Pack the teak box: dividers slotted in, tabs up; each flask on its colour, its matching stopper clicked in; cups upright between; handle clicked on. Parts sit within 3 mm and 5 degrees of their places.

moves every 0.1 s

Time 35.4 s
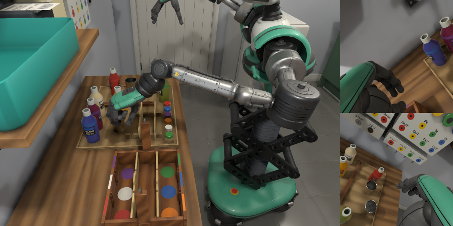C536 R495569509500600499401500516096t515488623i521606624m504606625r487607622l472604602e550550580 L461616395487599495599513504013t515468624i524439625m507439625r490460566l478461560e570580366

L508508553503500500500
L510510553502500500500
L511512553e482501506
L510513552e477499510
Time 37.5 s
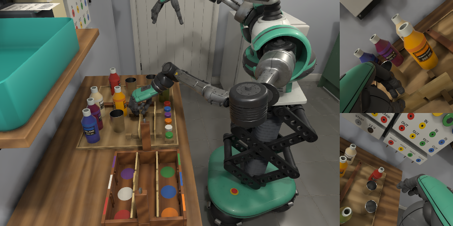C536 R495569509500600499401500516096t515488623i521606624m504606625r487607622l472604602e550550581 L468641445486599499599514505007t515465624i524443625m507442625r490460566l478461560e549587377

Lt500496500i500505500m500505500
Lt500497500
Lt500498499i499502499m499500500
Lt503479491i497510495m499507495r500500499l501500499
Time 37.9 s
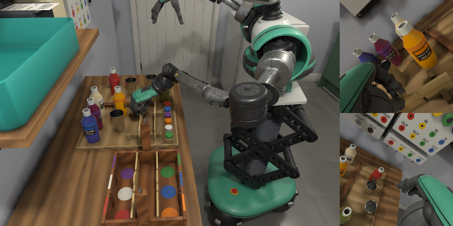C536 R495569509500600499401500516096t515488623i521606624m504606625r487607622l472604602e550550581 L467642445486599499599514505002t515463625i524446626m507445626r490460566l478461560e549588377

Lt506462479i495518491m498516490r500500497l501500497
Lt508453468i494525486m498522485
Lt508455469r500500497
L501497500i491524487r500500497l501500498
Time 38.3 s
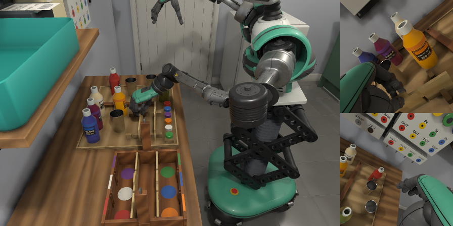C536 R495569509500600499401500516096t515488623i521606624m504606625r487607622l472604602e550550581 L467643445486599499599514505000t515459623i525446625m506446624r490460563l479461557e549588377

L500488500t507456470i493525486m498522486l501499498
L499477498500498500500r500500497l501499498
L497468491500494500500i494526486r500500497l500500498
L494464483500490500500
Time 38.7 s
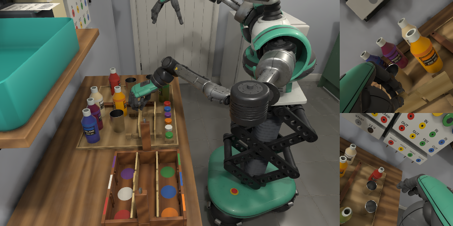C536 R495569509500600499401500516096t515488623i521606624m504606625r487607622l472604602e550550581 L467634443485599498599515509000t515459623i523446625m506446624r490460560l479460554e549586376

L490462474500486500500r500499497l500500498
L486462468500483499500e499488500
L484466465500481499500
L483472463500481500500r499499499l500499499
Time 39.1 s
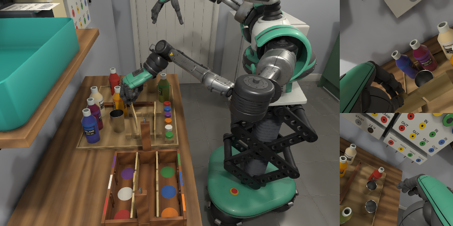C536 R495569509500600499401500516096t515488623i521606624m504606625r487607622l472604602e550550581 L462618430487599495594514532000t514459623i523446625m506446624r491459557l479460552e549581376

L482480462500481500500
L482486461500481500500
L484492461500481500500r500499499l500499499
L488495461500482500500
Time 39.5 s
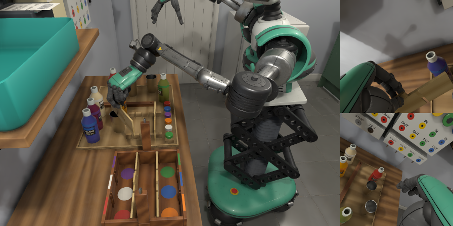C536 R495569509500600499401500516096t515488623i521606624m504606625r487607622l472604602e550550581 L455612413489599492581513557000t514459623i523446625m506446624r490458557l478459552e547580378

L494495462499483500500
L501494464499483500500e503495498
L509494465500483500500
L515493463500482500500
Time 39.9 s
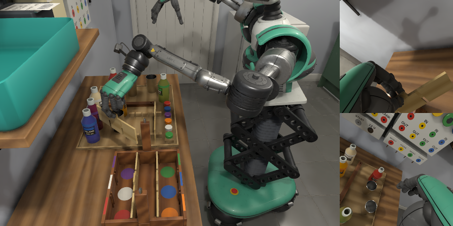C536 R495569509500600499401500516096t515488623i521606624m504606625r487607622l472604602e550550581 L454610399491599490566513574000t514459623i523446625m506446624r490458556l478458551e548579377

L519495463500481500500
L520497462500481500500
L521499462500481499500
L522500461500481499500
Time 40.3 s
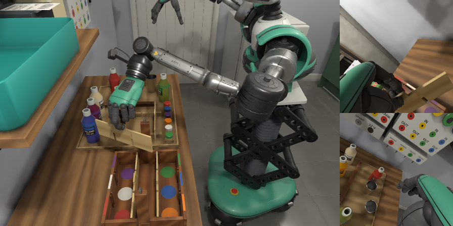C536 R495569509500600499401500516096t515488623i521606624m504606625r487607622l472604602e550550581 L464608380495599488540513591000t514459623i523446625m506446624r490458556l478458551e554579373

L522502459500481500500
L523505457500481500500
L524510457500482500500
L523515458500483500500
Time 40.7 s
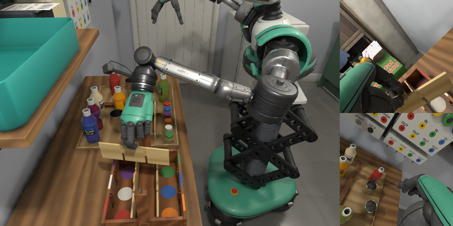C536 R495569509500600499401500516096t515488623i521606624m504606625r487607622l472604602e550550581 L475611362498599487513513598000t514459623i523446625m506446624r490458556l478458551e561580370

L519520465500485500500
L513523475500488500500t507457471i494526485r500499500
L507523486500492500500
L503520494500496499500
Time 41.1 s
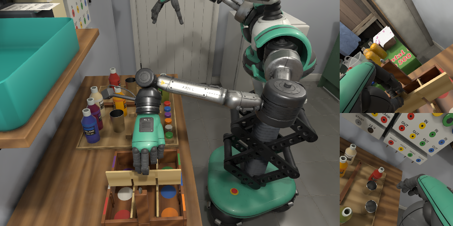C536 R495569509500600499401500516096t515488623i521606624m504606625r487607622l472604602e550550581 L481620351500599488495512599000t514459623i524446625m506446624r490457556l478458551e565581368

L501511499
L500503501
hold
hold
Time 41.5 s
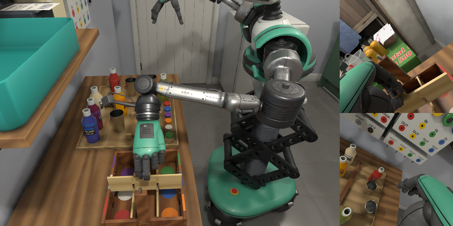C536 R495569509500600499401500516096t515488623i521606624m504606625r487607622l472604602e550550581 L481623351501599488494512599000t514459623i524446625m506446624r490457556l478458551e564581368

L500502501498499501500
L499503501496499502500
L499502501
hold
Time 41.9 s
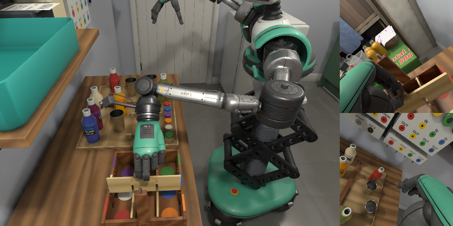C536 R495569509500600499401500516096t515488623i521606624m504606625r487607622l472604602e550550581 L481624351500599484493516598000t514459623i524446625m506446624r490457556l478458551e564581368

L500500500499500500500
hold
hold
hold
L501501500
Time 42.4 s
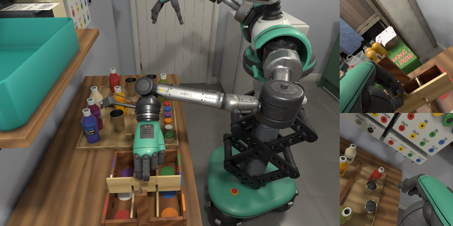C536 R495569509500600499401500516096t515488623i521606624m504606625r487607622l472604602e550550581 L481625351500599483493517598000t514459623i524446625m506446624r490457556l478458551e564582369

L501504500
L500506500
L500505500
L500505500
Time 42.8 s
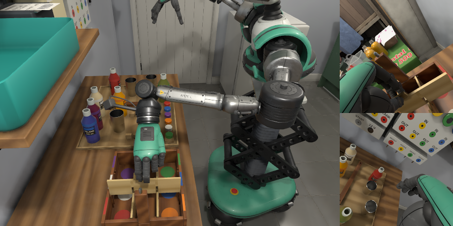C536 R495569509500600499401500516096t515488623i521606624m504606625r487607622l472604602e550550581 L481627351500599483493517598000t514459623i524446625m506446624r490457556l478458551e564582369

L501504500
hold
hold
hold
L500504501
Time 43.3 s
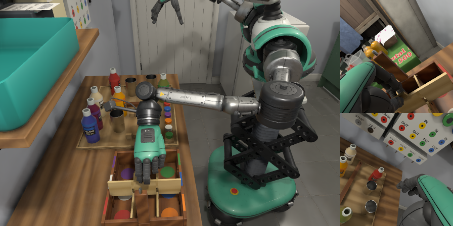C536 R495569509500600499401500516096t515488623i521606624m504606625r487607622l472604602e550550581 L481628351500599483493517598000t514459623i524446625m506446624r490457556l478458551e564582368

L500509501
L500512501
L500511500
L500511500
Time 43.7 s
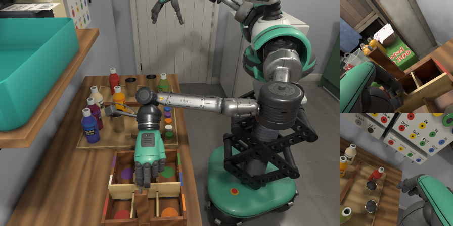C536 R495569509500600499401500516096t515488623i521606624m504606625r487607622l472604602e550550581 L481633351500599483493517598000t514459623i524446625m506446624r490457556l478458551e564583369

L500511500
L500511500
L500510500t507457472i493527485
L500510500
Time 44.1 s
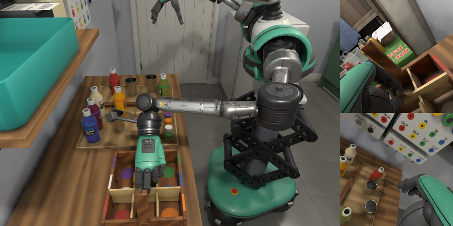C536 R495569509500600499401500516096t515488623i521606624m504606625r487607622l472604602e550550581 L481637351500599483493517598000t514459623i524446625m506446624r490457556l478458551e563583369

L501510500
L501506500
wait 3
Lt505466481i494521489m499517490
Lt501487495i498507497m500506497
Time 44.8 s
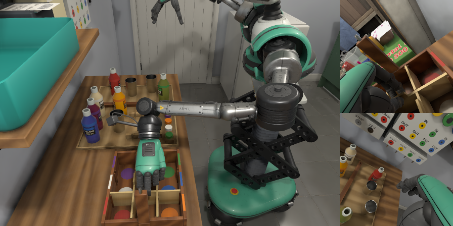C536 R495569509500600499401500516096t515488623i521606624m504606625r487607622l472604602e550550581 L481640351500599483493517598000t514460623i524447625m506446624r490457556l478458551e563584369

Lt500501500i500499500m500499500
Lt500501500
Lt500501500i500498500m500498500
Lt500501500i500498500m500498500
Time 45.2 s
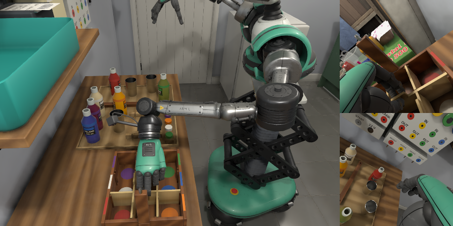C536 R495569509500600499401500516096t515488623i521606624m504606625r487607622l472604602e550550581 L481640351500599483493517598003t514462624i524444626m506444625r490457556l478458551e563584369

Lt500504500i500494500m500495500r500501501l500501501
L500500500t500506500i499495499m500495500r500503503
Lt501505500m500497500r500502506l501502505
Lt501502501i500499500l500501503
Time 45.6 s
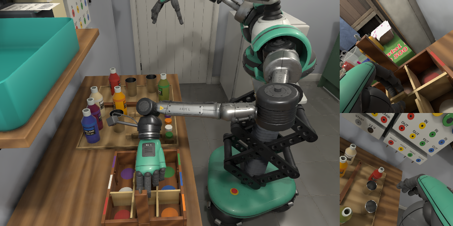C536 R495569509500600499401500516096t515488623i521606624m504606625r487607622l472604602e550550581 L481640351500599483493517598013t514467624i524439625m506439625r490460559l478459553e563584369

Lr500500503l500501503
Lr500500502l500501504
Lr500500502l501501504
Ll501500504
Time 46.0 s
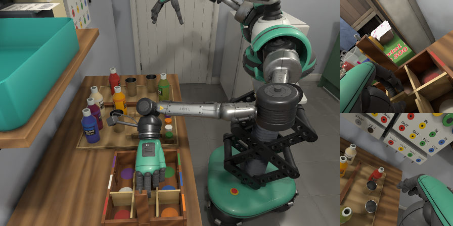C536 R495569509500600499401500516096t515488623i521606624m504606625r487607622l472604602e550550581 L481640351500599483493517598013t515467625i524439625m506439625r490460563l478461558e563584369

Lr500500502
L500498500r500500502l500500501
L500492500
L500485501
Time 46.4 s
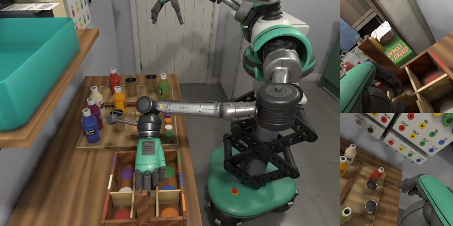C536 R495569509500600499401500516096t515488623i521606624m504606625r487607622l472604602e550550581 L481638351500599483493517598013t515467625i524439625m506439625r490460565l479461560e563584369

L498483504500501500500r500500501
L495485508500503500500
L491484515500506499500
L488481521500509499500
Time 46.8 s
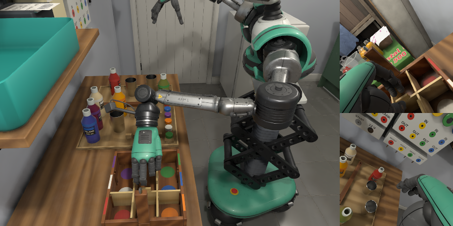C536 R495569509500600499401500516096t515488623i521606624m504606625r487607622l472604602e550550581 L479632354499599483498517599013t515467625i524439625m506439625r490460566l479461560e562583369

L484478528500513499500
L483477533500516498500e490494504
L483478536500517498500
L484480537500518498500
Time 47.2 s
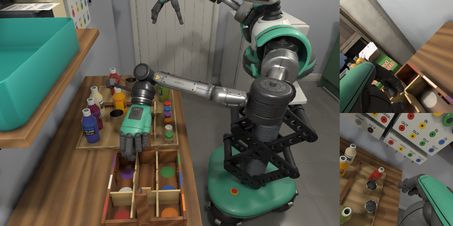C536 R495569509500600499401500516096t515488623i521606624m504606625r487607622l472604602e550550581 L470622370498599484523516596013t515467625i524439625m506439625r490460566l479461560e558581371

L487485537500518498500
L489487536500518499500
L492489536500518499500
L494491537500518498500
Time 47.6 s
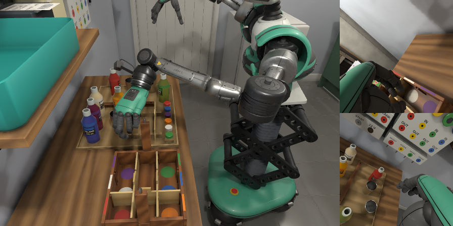C536 R495569509500600499401500516096t515488623i521606624m504606625r487607622l472604602e550550581 L465617385496599484548516586013t515467625i524439625m506439625r490460566l479461560e555581373

L498493537499518498500
L502495536499518499500
L508497535499518499500
L512499534499518499500
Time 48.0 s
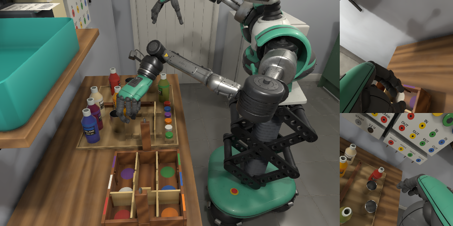C536 R495569509500600499401500516096t515488623i521606624m504606625r487607622l472604602e550550581 L466615399494598484568516572013t515467625i524439625m506439625r490460566l479461560e554581373

L515501534499518498500
L517503534499518498500
L517505534499518499500
L516507535499518499500e503497498
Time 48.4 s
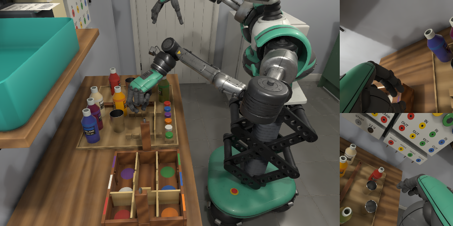C536 R495569509500600499401500516096t515488623i521606624m504606625r487607622l472604602e550550581 L473617416492598483586515548013t515467625i524439625m506439625r490460566l479461560e556581372

L515508536499518499500
L515510537499518499500
L515513539499518498500
L514516540499517499500
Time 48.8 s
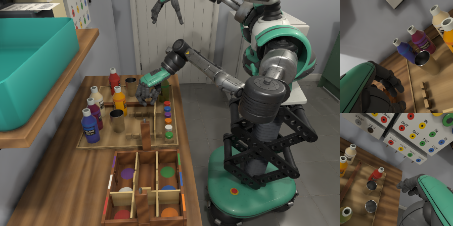C536 R495569509500600499401500516096t515488623i521606624m504606625r487607622l472604602e550550581 L479621433489598484596514523013t515467625i524439625m506439625r490460566l479461560e555581373

L512519537499516499500
L511522533499514499500
L507523522499510500500
L505521512499507500500
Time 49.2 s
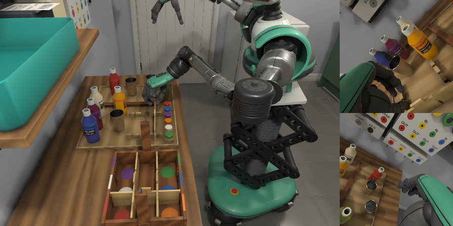C536 R495569509500600499401500516096t515488623i521606624m504606625r487607622l472604602e550550581 L482631445487598484599514505013t515467625i524439625m506439625r490460566l479461560e550584375

L502512505500504500500
hold
hold
hold
L500507500
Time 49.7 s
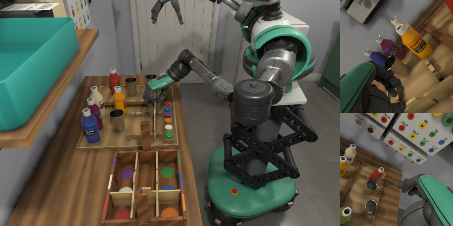C536 R495569509500600499401500516096t515488623i521606624m504606625r487607622l472604602e550550581 L483633446487598485599514502013t515467625i524439625m506439625r490460566l479461560e550585375

L500513500
L500517500
L500516500t500496500i500503500m500502501
L500514500t500494500i500505500m500504501
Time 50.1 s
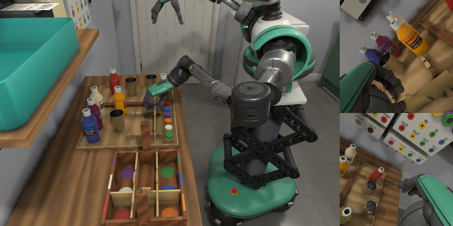C536 R495569509500600499401500516096t515488623i521606624m504606625r487607622l472604602e550550581 L482639446487598485599514502013t515467625i524439625m506439625r490460566l479461560e550587376

L500510500t500494500i499506500
L501506500t500494500i499506500m500506500
Lt500494500i500506500m500506500
Lt500499499i500501499m500506499
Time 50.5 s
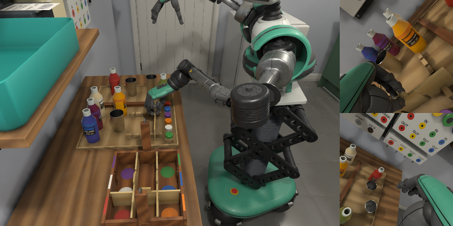C536 R495569509500600499401500516096t515488623i521606624m504606625r487607622l472604602e550550581 L483642446487598485599514502002t515461625i524445626m506444626r490460566l479461560e550588376

Lt501487495i499507497m500505497r500500499
Lt504468484i496515493m499513492r500500497l500500498
Lt507453470i494523488m498520486l501500497
Lt508451466i493525486m498522485r500500497
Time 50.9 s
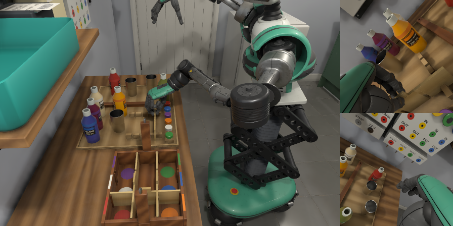C536 R495569509500600499401500516096t515488623i521606624m504606625r487607622l472604602e550550581 L483643446487598485599514502000t515459624i524446626m506446625r490460564l479461558e550588376

Lt508452467r500500497l501499497
L500497500
L500488500500501500500m498523485r500500497l501500498e501493499
L500476498500503500500r500500497l500500498
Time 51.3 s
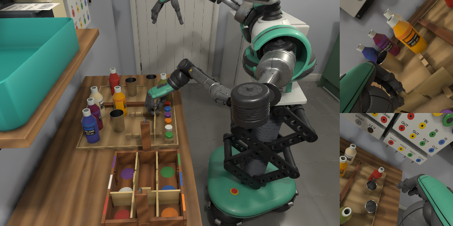C536 R495569509500600499401500516096t515488623i521606624m504606625r487607622l472604602e550550581 L482641446487598485599514502000t515459624i524446625m506446625r490460561l479460555e550586376

L500466492500507500500
L500460484500511500500i493525486r500499497l500500498
L499456475500515500500
L499455470500517500500l500499498
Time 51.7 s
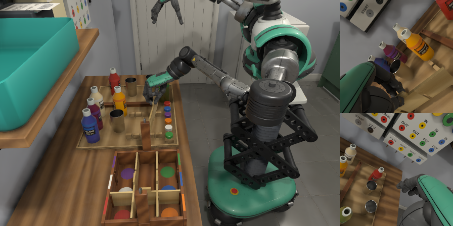C536 R495569509500600499401500516096t515488623i521606624m504606625r487607622l472604602e550550581 L482624439485598487598514487000t515459624i524446625m506446625r491459558l479460553e561581370

L498457468500518500500
L498460468500519500500r499499499
L498464467500519500500
L498468466500519500500i493526486r499499499l500499499
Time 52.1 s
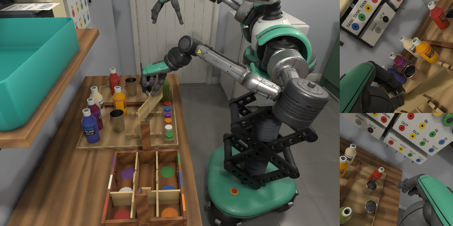C536 R495569509500600499401500516096t515488623i521606624m504606625r487607622l472604602e550550581 L482607426482598492591514461000t515459624i524446625m506446625r490458556l478459552e576579365

L497470466500519500500
L497472466500520500500
L499474465500520500500
L499476465499519500500
